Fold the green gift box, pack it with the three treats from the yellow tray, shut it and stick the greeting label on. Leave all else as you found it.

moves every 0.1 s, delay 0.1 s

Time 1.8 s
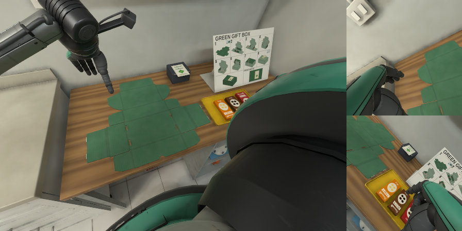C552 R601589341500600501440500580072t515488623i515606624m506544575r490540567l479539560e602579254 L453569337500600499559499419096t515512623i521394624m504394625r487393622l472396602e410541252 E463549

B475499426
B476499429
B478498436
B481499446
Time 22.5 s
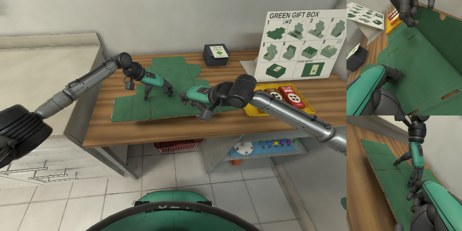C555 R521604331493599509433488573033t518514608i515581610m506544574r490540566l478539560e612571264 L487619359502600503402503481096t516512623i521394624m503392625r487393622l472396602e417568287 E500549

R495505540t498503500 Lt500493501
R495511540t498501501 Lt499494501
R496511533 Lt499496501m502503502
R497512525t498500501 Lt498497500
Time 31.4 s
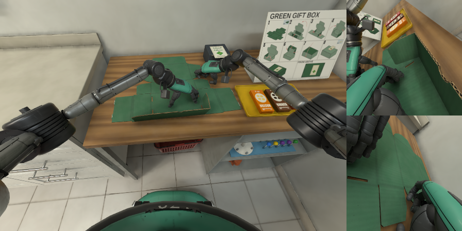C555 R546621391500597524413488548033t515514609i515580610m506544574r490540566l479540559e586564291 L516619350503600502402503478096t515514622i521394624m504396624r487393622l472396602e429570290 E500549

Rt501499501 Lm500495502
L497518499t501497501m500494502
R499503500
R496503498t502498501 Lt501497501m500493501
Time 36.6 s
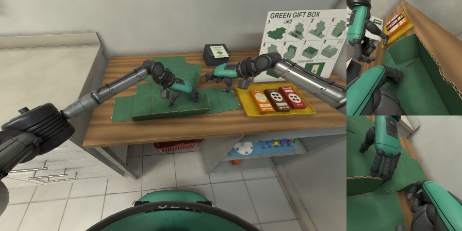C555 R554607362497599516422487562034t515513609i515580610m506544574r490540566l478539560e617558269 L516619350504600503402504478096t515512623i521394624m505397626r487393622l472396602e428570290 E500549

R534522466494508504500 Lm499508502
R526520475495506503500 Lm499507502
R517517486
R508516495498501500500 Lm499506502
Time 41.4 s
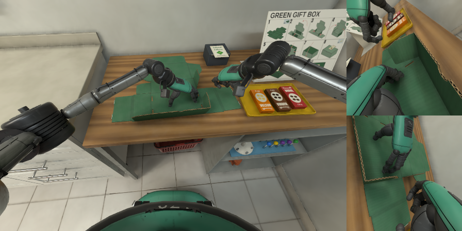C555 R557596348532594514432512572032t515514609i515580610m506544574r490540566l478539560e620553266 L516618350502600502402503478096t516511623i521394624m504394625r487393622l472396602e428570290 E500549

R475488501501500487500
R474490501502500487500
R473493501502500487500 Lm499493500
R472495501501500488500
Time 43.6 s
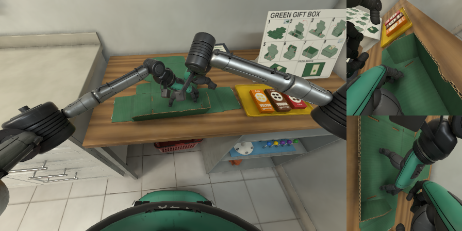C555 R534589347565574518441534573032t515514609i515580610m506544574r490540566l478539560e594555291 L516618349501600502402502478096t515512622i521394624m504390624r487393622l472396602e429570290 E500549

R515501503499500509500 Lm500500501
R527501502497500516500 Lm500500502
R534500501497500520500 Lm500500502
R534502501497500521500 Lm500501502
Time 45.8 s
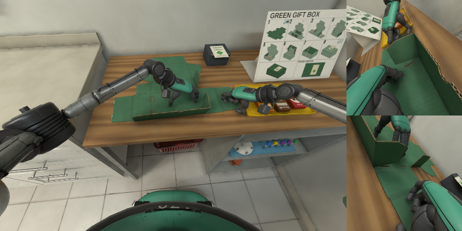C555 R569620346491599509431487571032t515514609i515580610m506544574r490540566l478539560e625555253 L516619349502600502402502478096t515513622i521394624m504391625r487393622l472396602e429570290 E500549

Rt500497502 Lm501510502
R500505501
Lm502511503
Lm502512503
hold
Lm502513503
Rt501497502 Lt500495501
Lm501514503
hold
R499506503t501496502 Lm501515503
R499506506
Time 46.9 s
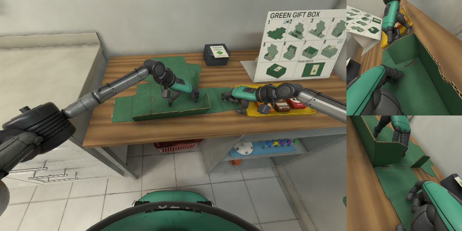C555 R569620346491599509431487571033t515514609i515580610m506544574r490540566l478539560e625555253 L516619350502600502402503478096t515514621i521394624m504391624r487393622l472396602e429570290 E500549

R498507508t500497502
R498508509 Lm502516504
R498508508
R499508507t497500501
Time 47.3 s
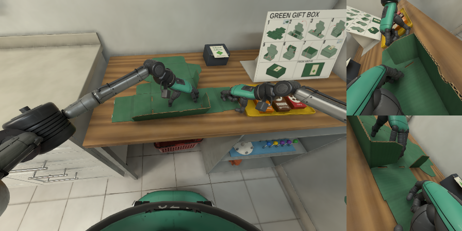C555 R568620349491599509431487571035t517511610i515580610m506544574r490540566l478539560e624557255 L516619350502600502402503478096t515513621i521394624m503392625r487393622l472396602e429570290 E500549

Lm502516503
R499508504t496502501 Lm503517503
hold
Rt495503501 Lt501495501m503517502
hold
Rt494503501 Lm503517502
R498506504500500500500t494504500
R498504503t493504500 Lm503518502
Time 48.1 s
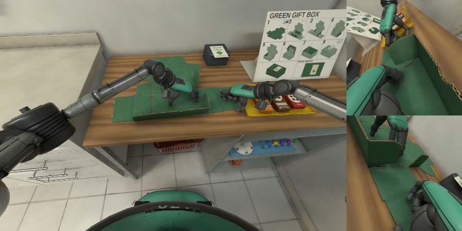C555 R568620349491599508431488572035t518511610i515580610m506544574r490540566l478539560e624557256 L516619350503600503403503478096t515513621i521394624m503392625r487393622l472396602e429570291 E500549

R498501503501499500500t493505500 Lt501495501
R499499504501499499500 Lt501495501
R499496505501499498500
R499493505501500497500t495505499
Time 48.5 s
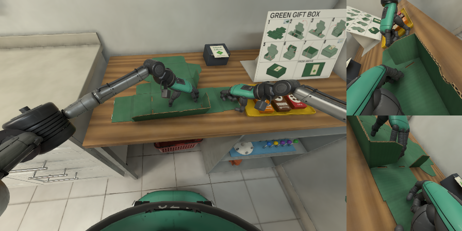C555 R568620349493599508431489572035t516512610i515580610m506544574r490540566l478539560e624556255 L516619350503600502403503478096t516514621i521394624m504393625r487393622l472396602e428570290 E500549

R498489504501500496500 Lm502518502
R497487504501499495500t496505498
R495484504501499493500t497506498
R493481504502499491500
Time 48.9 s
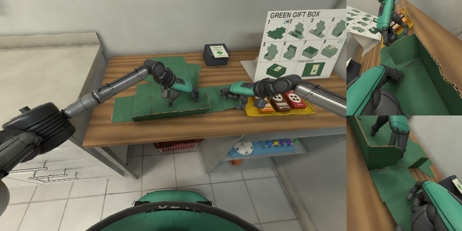C555 R568616349498600509431492572035t515512610i515580610m506544574r490540566l478539560e624555256 L516619350503600502403503478096t516514621i521394624m504393625r487393622l472396602e428570290 E500549

R491478503502499490500
R489477503501500490500t498506497
R486477503501500489500t499506497
R484477502502500488500
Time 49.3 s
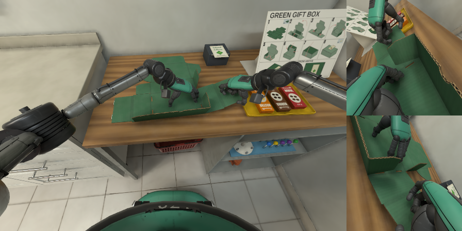C555 R565608348511599511430500571034t515513610i515580610m506544574r490540566l478539560e624553258 L516619350503600502403503478096t516514621i521394624m504393625r487393622l472396602e428570290 E500549

R480478502502499488500
R477480502502499487500t500505498 Lt500494501
R475481501502500487500 Lm503518502
R473483500502500487500
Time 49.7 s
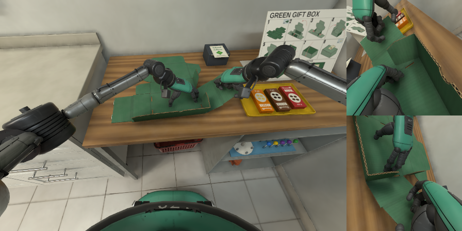C555 R559599347528595514431510571033t516513609i515580610m506544574r490540566l478539560e620554264 L516619350503600502403503478096t516513621i521394624m504394625r487393622l472396602e428570290 E500549

R472485500502500487500t500504498 Lt499495501
R471488500502500487500
R470490500502500487500t500504499
R469493500502500487500t500504499
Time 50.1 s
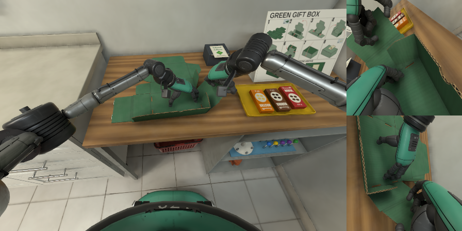C555 R549592346545588516434521572033t517514608i515580610m506544574r490540566l478539560e612556275 L516619350502600502403503478096t516513621i521394624m504394625r487393622l472396602e428570290 E500549

R473496501502500489500
R478498501502500491500 Lm503517503
R482500502501500492500t499503500
R483500502501500493500 Lm502514503
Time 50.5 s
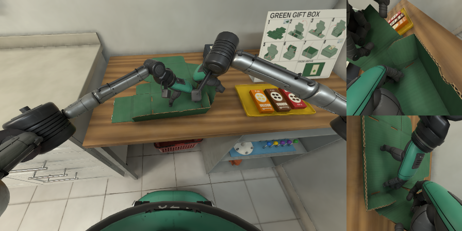C555 R539590344558579518438529572032t518514608i515580610m506544574r490540566l478539560e602557285 L517618350502600502403503478096t516512622i521394624m505397625r487393622l472396602e429570290 E500549

R488500502501500495500 Lm502511503
Lm501508502
R499500504 Lm501506502
Lm500505502
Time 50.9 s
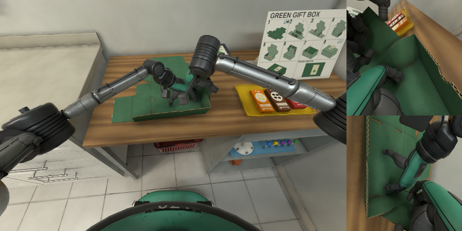C555 R535589344564575519440533572033t518514609i515580610m506544574r490540566l478539560e596558289 L517618350503600503403504478096t516512622i521394624m506401626r487393622l472396602e428570290 E500549

Rt498503500 Lm500503502
Lm500502502
Lm500500502
Lm500499502
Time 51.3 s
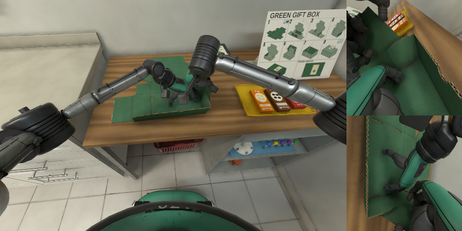C555 R534589344564575519440533572033t518513609i515580610m506544574r490540566l478539560e596558289 L516618350503600502403504478096t515512622i521394624m505400626r487393622l472396602e428570290 E500549

Rt498503499 Lm500498502
Lm500497502
Lm500496502
Lm500494501
Lm499493501
Rt497503499 Lm499492501
Lm499492500
Lm499491500
Lm499490500
Rt498502499 Lm499489500
Lt500498500m499488499
Lm499487499
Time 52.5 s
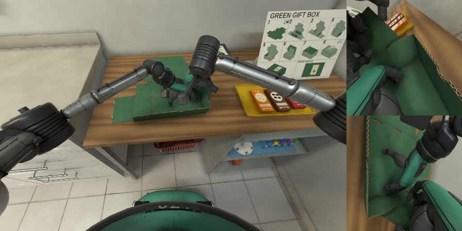C555 R535590344564575519440533572033t517513609i515580610m506544574r490540566l478539560e596558289 L516618350503600502402503478096t515510622i521394624m505398626r487393622l472396602e428570290 E500549

Lm498486499
Lt501498501
Lm499494499
Lm499497500
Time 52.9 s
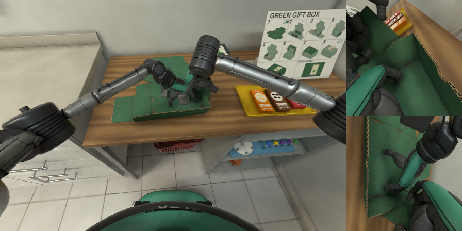C555 R534590344564575519440533572033t517513609i515580610m506544574r490540566l478539560e596558289 L516619349502600502402502478096t515510622i521394624m504388625r487393622l472396602e429570290 E500549

Lm500500501
Lm500502501
Lm500503501
Lt502497500m500505501
Lm501506501
Lm501507502
Lt502497501m501509502
Lm501510503
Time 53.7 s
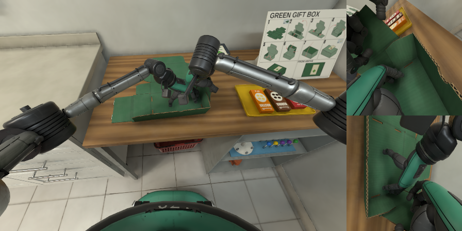C555 R534589344564575519440533572033t517513609i515580610m506544574r490540566l478539560e596558289 L516619349501600502402501478096t515512622i521394624m503387623r487393622l472396602e429570291 E500549

Lm501512503
Lt502496501m501512503
Lt503496501m501513503
Rt498501499 Lm501514503
Lm501516503
Lm501517504
Lm501518504
Lm501519504
Rt498502500 Lm501520503
Lm501521503
Lm501522503
Rt498503499
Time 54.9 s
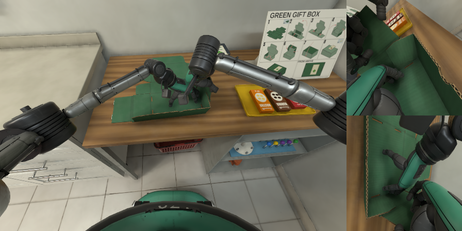C555 R534590344564575519440533572034t517513609i515580610m506544574r490540566l478539560e596558289 L517619349502600502402502479096t515513622i521394624m504390624r487393622l472396602e429570290 E500549

Lm501520503
Lm501520503
hold
hold
Lt503495501
hold
Rt499503499
Lm501519503
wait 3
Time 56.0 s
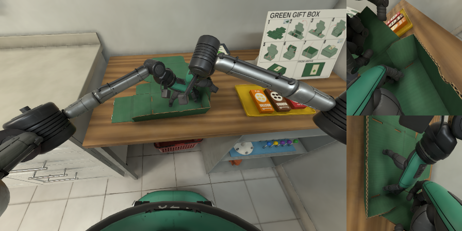C555 R534589344564575519440533572033t517513609i515580610m506544574r490540566l478539560e596558289 L517619350503600502402503479096t516513622i521394624m504393625r487393622l472396602e429570290 E500549

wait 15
Rt498503498
hold
hold
R518500507499500508500t498502499 L495517499
R534500508498500514500 L495513499
R536501500499500514500 L495499498t503496501
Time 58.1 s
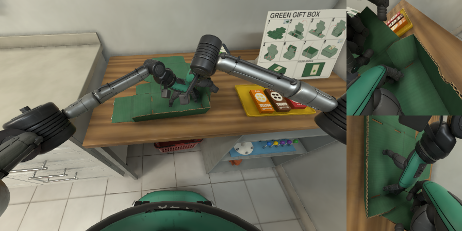C555 R537590344561577519438531572033t518514608i515580610m506544574r490540566l478539560e599558287 L517618349503600502402503479096t516512622i521394624m504394625r487393622l472396602e429570290 E500549

R524502492499499510500t498502500 L494483497m500518502
R509501494497496509500t498500500 L488472495499496501500t499501501e484487500
R498499501494494510500t499499501 L483468490501493498500t497503501m500491499e474488495
R491497509493491512500t500498501 L477474485501490497500t497503500m500484498
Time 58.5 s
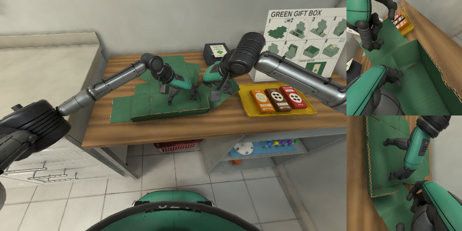C555 R546591342546587518431522569031t515515608i515580610m506544574r490540566l478539560e611556274 L514612347501600501403501476091t518509623i521394624m504412628r487393622l472396602e424567289 E500549

R487497516492489513500 L475480483501489497500m500484498
R485497519492488514500 L474481482501488497500
R485498519492488514500 L473481482501488497500
R485498518492488513500 L473481482501488496500
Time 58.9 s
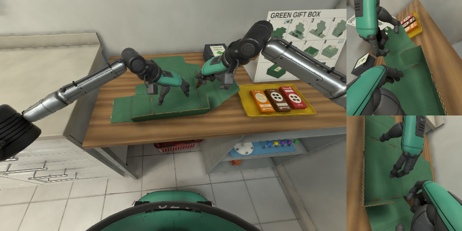C555 R541590347527595513418516556033t515514609i515580610m506544574r490540566l478539560e610557276 L504602341505600504408507461096t515512623i521394624m504395626r487393622l472396602e410565282 E500549

R484498517492488513500 L474482483501488496500
R484502517493487511500 L475487482501488497500
R483508517494487509500 L477492483501489497500
R482514516496486506500 L479500483502489496500
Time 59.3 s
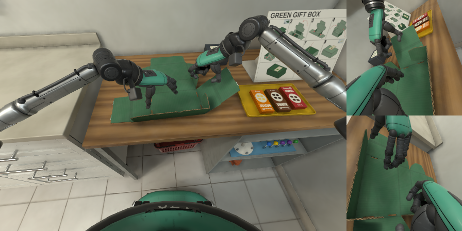C555 R534590355508600504408505538033t515513609i515580610m506544574r490540566l478539560e603559282 L493595334510599508417513445096t515512623i521394624m504394626r487393622l472396602e397562272 E500549

R480519515497484504500 L481507483502489496500
R479524514499483502500 L482513482502489497500
R479527514500483501500 L484517482503490497500
R479529515501483500500 L485519483503490497500
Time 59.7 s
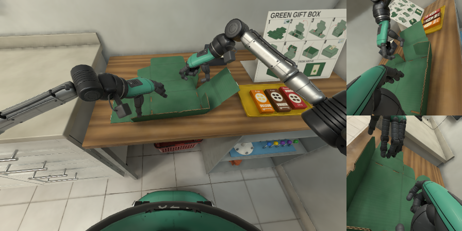C555 R525597361500600500401500516033t515513609i515580610m506544574r490540566l478539560e590561290 L484597327514598513428519433096t515512623i521394624m504394626r487393622l472396602e388560260 E500549

R480527514501484500500 L486518484503491497500
R487517508501490500500 L491511490502494498500
L497504496
R502501500
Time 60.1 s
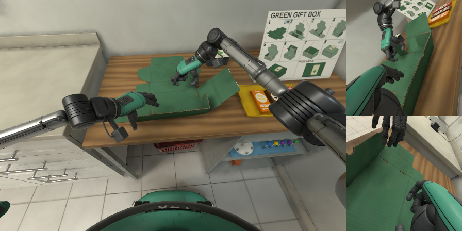C555 R517608366499600500400499495033t515513609i515580610m506544574r490540566l478539560e575560296 L479604321516597519438525425096t515512623i521394624m504394626r487393622l472396602e383558249 E500549

R502501500500500500500
hold
hold
hold
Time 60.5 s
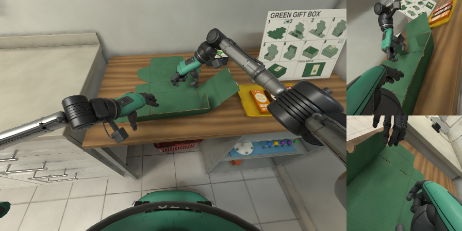C555 R517608367499600500400499494033t515513609i515580610m506544574r490540566l478539560e574560296 L479604321516597519438525425096t515512623i521394624m504394626r487393622l472396602e383558249 E500549

L500500499
R501499499
R501499498
R500499498 L500500500
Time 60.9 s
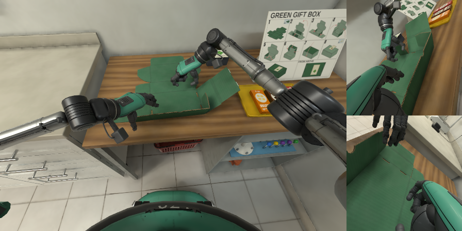C555 R517608367500600500400500494033t515513609i515580610m506544574r490540566l478539560e574560296 L479604321516597519438525425096t515512623i521394624m504394626r487393622l472396602e383558249 E500549

hold
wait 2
Rt500499502i500502503m500500502
Rt502494509i500509510m499501515r500498507l501500502
Rt503486514i502518514m498519539r499505532l502496516
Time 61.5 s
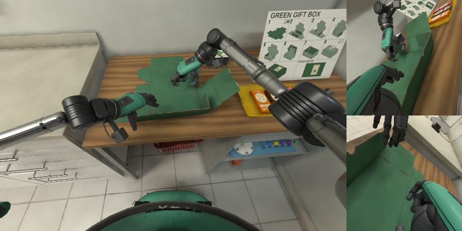C555 R517608366500600500400500494034t515513609i515580611m506544575r490540566l478539560e575560295 L479604321516597519438525425096t515512623i521394624m504394626r487393622l472396602e383558249 E500549

Rt498479511i505518510m498543546r497534552l498515541
Rt500482505i505512504m499553532r497558546l493549544
Rt499489500i504505501m500539512r499555523l492563525
Rt499495500i502504500m500522501r500536503l494547502
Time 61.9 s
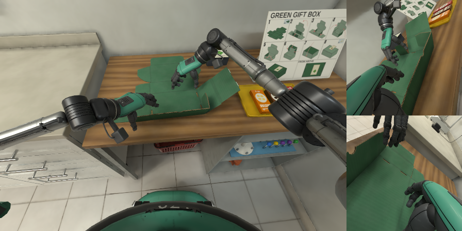C555 R517608366500600500400500494084t516492624i519602625m504582624r487569619l477553602e575560295 L479604321516597519438525425096t515512623i521394624m504394626r487393622l472396602e383558249 E500549

Rm500512500r500517498l499522494
Rt499499500l500509496
hold
Lm500501500
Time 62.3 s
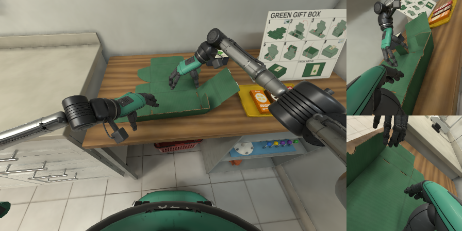C555 R517608366500600500400500494096t515488623i521604625m504606626r487606622l472602604e575560295 L479604321516597519438525425096t515512623i521394624m504394626r487393622l472396602e383558249 E500549

Li498500500m499518499r500508501l500502501
Li496500500m500545486r500538496l502520507
Li495500500m501556462r502563471l505551498
Lm502539455r502553450l507562471
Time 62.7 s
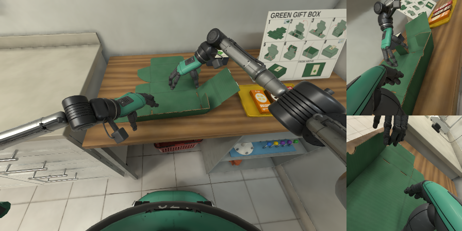C555 R517608366500600500400500494096t515488623i521604625m504606626r487607622l472604602e575560295 L479604321516597519438525425092t515512623i519394624m504416623r487407623l472401605e383558249 E500549

Li498500500m501517469r502526452l505541452
Lr501504473l502514464
Lm501502493l500499483
hold
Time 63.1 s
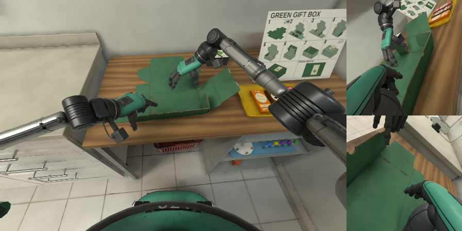C555 R517608366500600500400500494096t515488623i521604625m504606626r487607622l472604602e575560295 L479604321516597519438525425072t515512623i516395624m506456580r490460569l479462565e383558249 E500549

R501506499 L501504501504499499500r500500499l500499497
R501519499 L502512502511497498500m500500499
R501526498500501499500 L503517501515497498500
R500525498 L503514501514497498500l501500499
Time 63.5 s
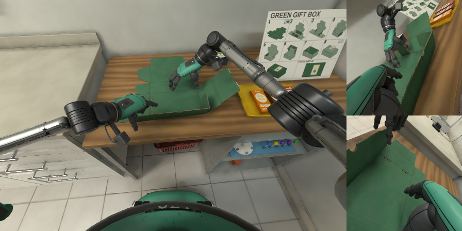C555 R517611366500600500400500494096t515488623i521604625m504606626r487607622l472604602e574562295 L479606322516595526440531426071t515512623i515394624m506457574r490460566l478461560e383560248 E500549

R500519499 L501510505511498499500
R500515500 L498508513509499499500
R500516500 L495505523506503500500
L494500533503508501500
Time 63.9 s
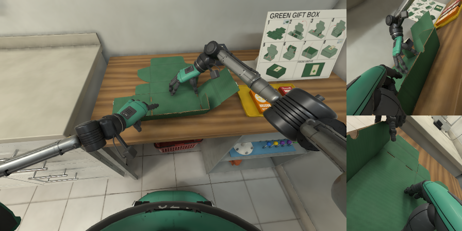C555 R517617367498600501400498495096t515488623i521604625m505606624r487607622l472604602e573564295 L479611325517589543443544431072t515512623i515394624m506457574r490460566l479461560e385566244 E500549

R500515500 L497497536500512502500
Rm498501502 L502497532497515503500
Ri500503499m498502502 L507497526495516503500
Rt500502501 L510497522494515503500
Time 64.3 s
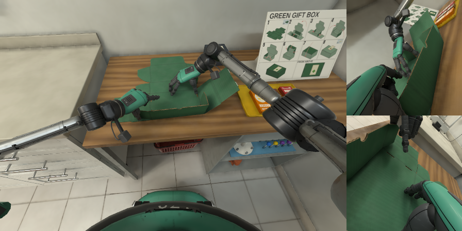C555 R517618367497600502400497495096t515486623i521604625m505605624r487607622l472604602e573565295 L479611338522589540431543441073t516513623i515394624m506457574r490460566l479461560e385561254 E500549

Rm497503502 L513499519493515504500
Rt500503501i500501500 L516500516491515504500e516474540
Ri500499500 L520501513490515504500t498498501e520483536
Rm497504502 L525501509490516505500
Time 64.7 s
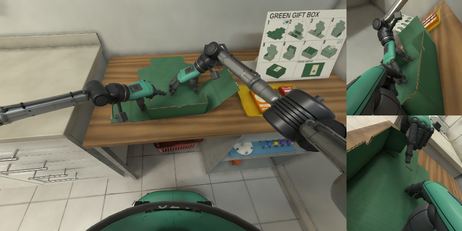C555 R517618367497600502400497495096t515487623i521606624m505605624r487607622l472604602e573565295 L485610345524593526418534455073t516513623i515394624m506457574r490460566l479461560e390550271 E500549

Rt500503501 L529501505491517504500
Rm496504502 L532502500493515503500
Rm496504502 L532503495495513502500
Rt500503501 L528504490497509501500
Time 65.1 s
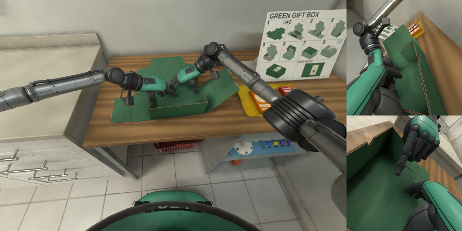C555 R517618367496600502400496495096t515487623i521605624m505605625r487607622l472604602e573565295 L496611345522597509407524472071t514512623i515394624m506457574r490460566l479461560e400551283 E500549

Rm496505502 L523505487499505500500t501499500e510500509
Re498499501 L518506486
L513504489
L506503494
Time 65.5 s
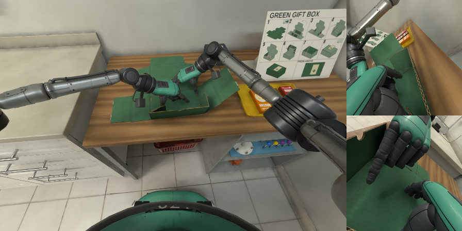C555 R517617367496600502400496495096t515488623i521605624m505605626r487607622l472604602e573564295 L507612339522597505405522480072t514512622i515394624m506457574r490460566l479461560e405551287 E500549

Rm496505500 L501502499t502499501
hold
hold
Rm495506500
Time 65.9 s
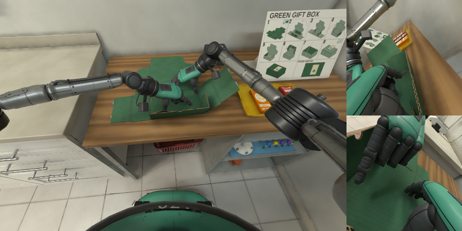C555 R517617367496600502400496494096t515488623i521605624m504606626r487607622l472604602e574564295 L509612337522597506405523480071t515511623i515394624m506457574r490460566l479461560e406551287 E500549

hold
L499502504
L498502505
L499502505
Rm495506500
